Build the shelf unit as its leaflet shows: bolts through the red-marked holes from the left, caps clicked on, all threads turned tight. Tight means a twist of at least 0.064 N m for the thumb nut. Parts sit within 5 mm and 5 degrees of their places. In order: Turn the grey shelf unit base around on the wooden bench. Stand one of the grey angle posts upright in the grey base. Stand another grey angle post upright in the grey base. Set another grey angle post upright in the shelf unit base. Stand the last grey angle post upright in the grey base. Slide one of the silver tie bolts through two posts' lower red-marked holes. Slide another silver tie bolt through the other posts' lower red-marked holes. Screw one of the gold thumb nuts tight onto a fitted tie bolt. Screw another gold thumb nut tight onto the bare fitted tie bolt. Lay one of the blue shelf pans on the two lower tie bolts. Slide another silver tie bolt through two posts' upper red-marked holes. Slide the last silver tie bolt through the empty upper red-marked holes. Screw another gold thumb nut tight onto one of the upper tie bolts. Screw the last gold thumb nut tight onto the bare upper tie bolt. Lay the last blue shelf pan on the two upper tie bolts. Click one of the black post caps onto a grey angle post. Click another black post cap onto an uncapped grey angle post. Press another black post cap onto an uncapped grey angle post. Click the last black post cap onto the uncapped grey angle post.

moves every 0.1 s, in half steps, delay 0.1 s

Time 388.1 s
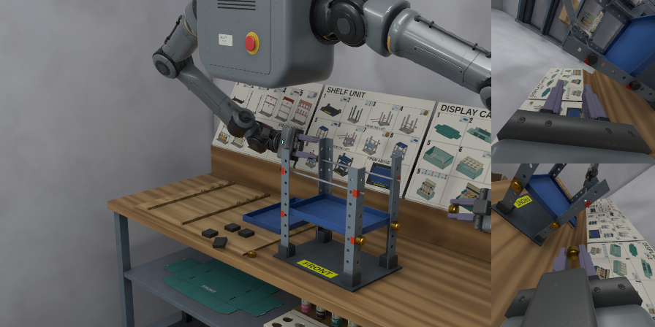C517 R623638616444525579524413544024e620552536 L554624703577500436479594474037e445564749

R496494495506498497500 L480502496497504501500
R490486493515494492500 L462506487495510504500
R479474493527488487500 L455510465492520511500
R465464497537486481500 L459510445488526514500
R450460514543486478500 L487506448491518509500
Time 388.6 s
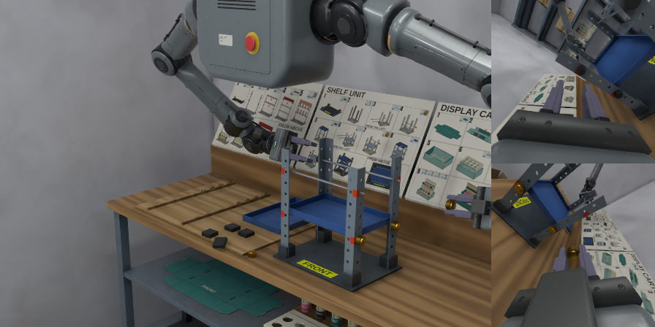C517 R620634615440517578514406531024e620551536 L546626697570500428471592472037e444563750

R434462531545486479500 L512502461
R431472549541490483500 L515500481500502500500
R437484559530494486500
R453494550517498493500 L500500500
R472498532
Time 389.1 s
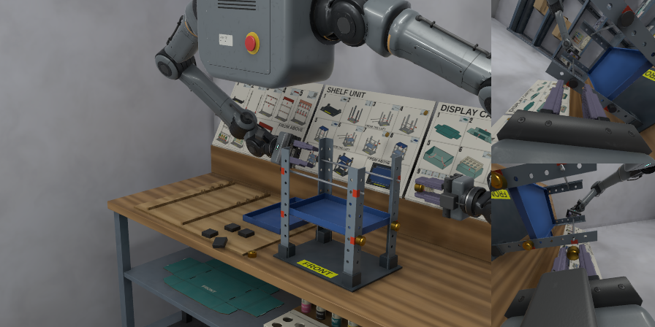C517 R603626626435500576496400497024e619553536 L547627690566500425467590471037e447565749

R486500513
hold
hold
hold
hold
R496498507500498500500 L506500494
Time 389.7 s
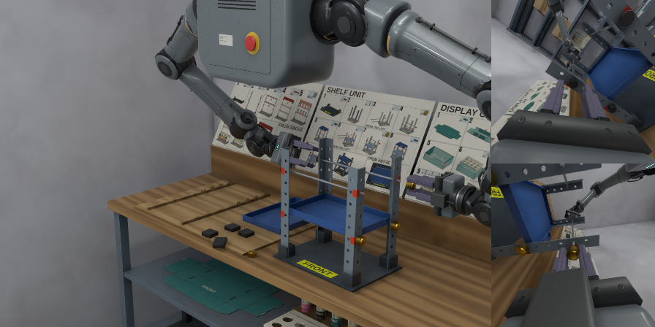C517 R600627629435500576496400496024e619555536 L547626690566500424467590471037e447565749

R491500513 L511500488
R488500514 L515500485
R486500513 L514500482
R488500514498498499500 L513500484
R489500512 L511500488
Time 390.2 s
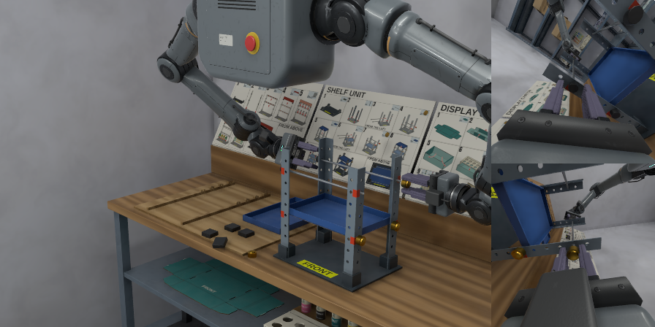C517 R597627633434500575496400497024e619556538 L550627686566500424467590471037e449568748

R494500508
L501500498
L500500500
L500500500500500500463
hold
L500500500
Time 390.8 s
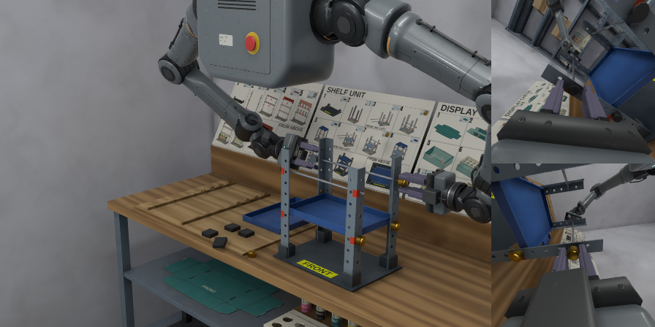C517 R596627634433501575496400497024e619556538 L551627685566500424467590471037e449569748

hold
hold
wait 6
R498500499
hold
hold
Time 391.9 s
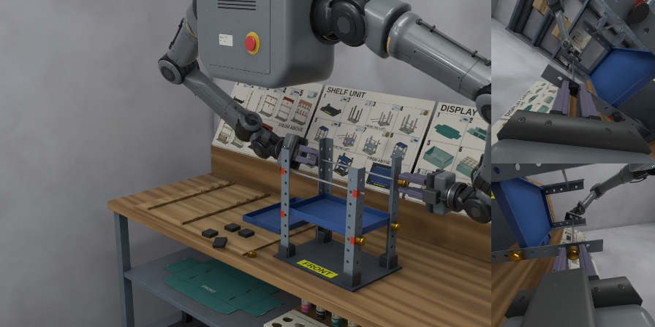C517 R596627634433501575496400497024e619556538 L551627685566500424467590471018e449569748

hold
R499498502 L501500498
R498498504502502501500 L504500497
R495500504
R494500508
R495500509 L500500500500500500500
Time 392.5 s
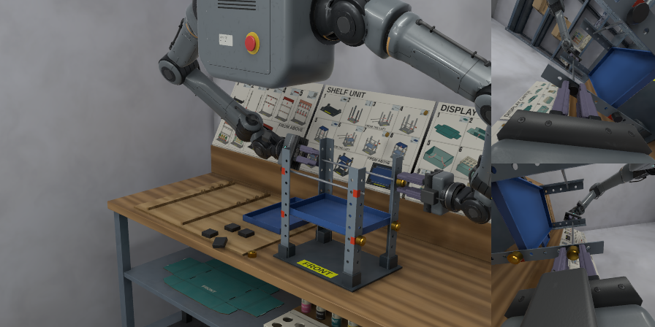C517 R595626635434500575496400496024e618557538 L552627685565500424467590472018e450569748

R494500506
hold
hold
hold
R498500504467500537500 L502500496530500464500
R498500504437500573500 L502500496563500427500e512492511
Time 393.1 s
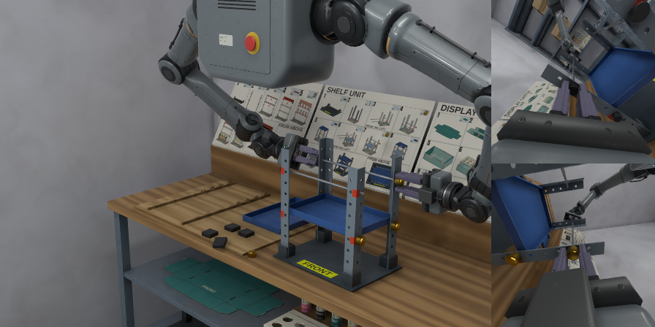C517 R595627635434500575496400496024e618557538 L551627685565500424467590472018e449569748

R496500503426500585500 L502500496574500415500
R496500503425500587500 L502500496575500413500
R497502501424498584500 L502500496575500413500
R496500503424498584500 L502498496575500413500
R496500503423498586500 L502498496575500413500e514492512
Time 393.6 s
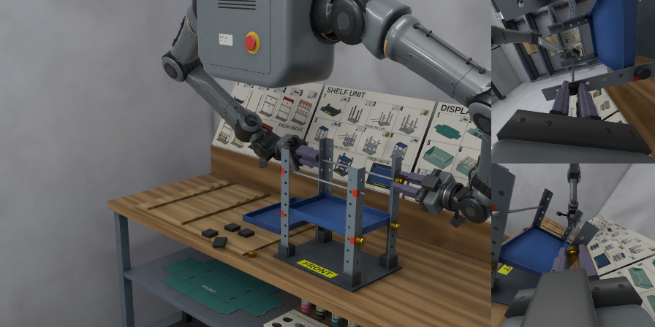C517 R595627635434500575562442554024e616560537 L551627685565500424540585535018e452567751

R496500503425498587500 L502498496575500413500
R496500503425500587500 L502498496575500413500
R497500501423500586500 L502498496574500415500
R497500501423498586500 L502500496574500415500
R496500503425498587500 L502500496575500413500e517494511
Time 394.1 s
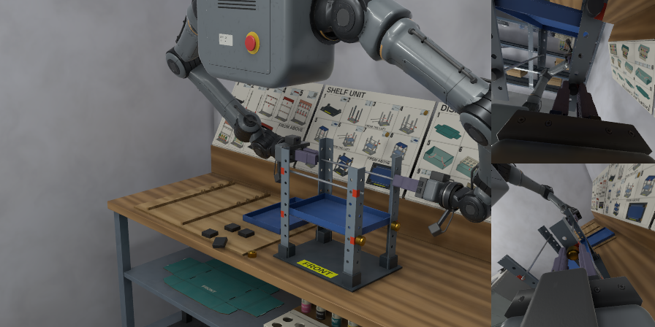C517 R594627635434500575563555555024e611566536 L551627685566500425574482564018e455565754

R496500503425500587500 L502500496576500411500
R496500503425500587500 L502498496575502413500
R497498501425500587500 L502498496575502413500
R496498503423498586500e485518503 L502500496575500413500
R497500501423498586500 L502500496574500412500
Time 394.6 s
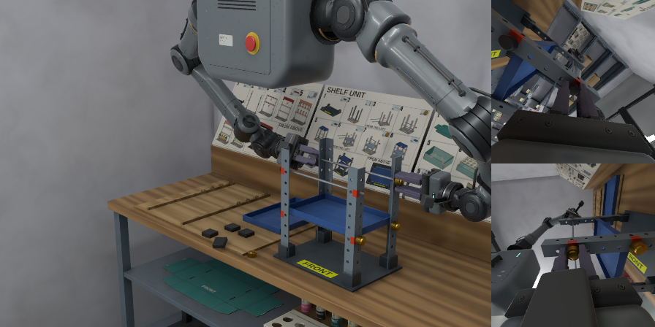C517 R594626635434499575500600501024e606570536 L551626685565500424529408525018e458563756

R499500502425500587500 L502500496575502413500e519494510
R496500503425500587500 L502498496575500413500
R498500504430500581500 L501500498570500419500
R497500501456500549500 L502500496542500450500
R497500501483500518500 L502500496514500482500
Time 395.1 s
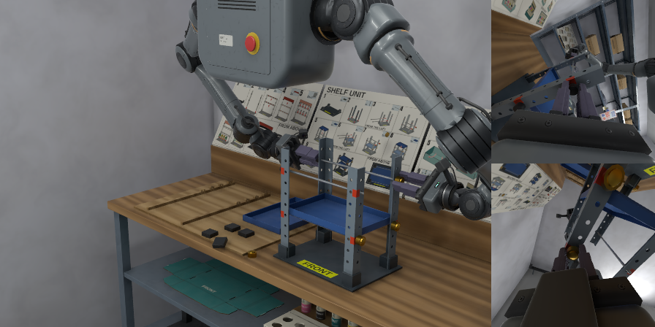C517 R594626636434500575434549443024e601576537 L551627685566500425453421459018e461562758

R497500501
hold
R498500504500498500510
R499500502500498500507
R497500501 L502500496501502498500
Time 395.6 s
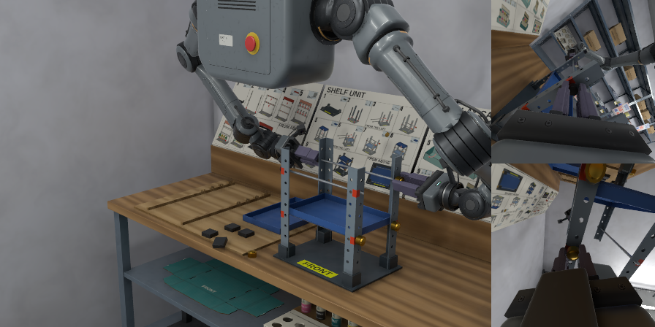C517 R594626636434500575431539439024e601577538 L551627685566500425448428454018e462562758

R497500501500500500500
R499500502506500494500 L501500498494500506500
R501500498533500463500 L500500500467500537500
R502500496559500432500 L500500500439500569500e493504496
R502500496571500417500 L500500500429500583500
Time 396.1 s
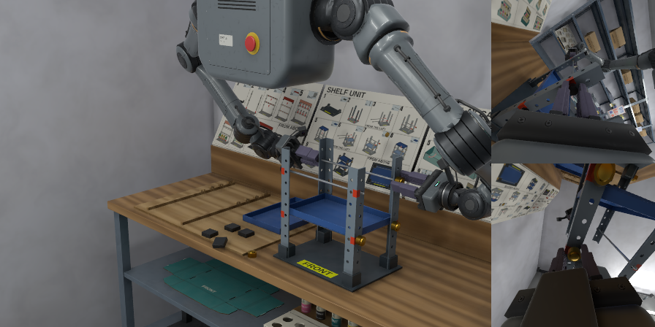C517 R594626636434499575436554445031e602576538 L552627685565500424457418463018e461562757

R501500498574500415500e523472494 L500500500427500583500
R500500500576500416500 L500500500426500585500
R501500498574500415500 L500498500426500585500
R500502500574500415500 L500498500426500585500
R500502500574500415500 L500500500424500584500
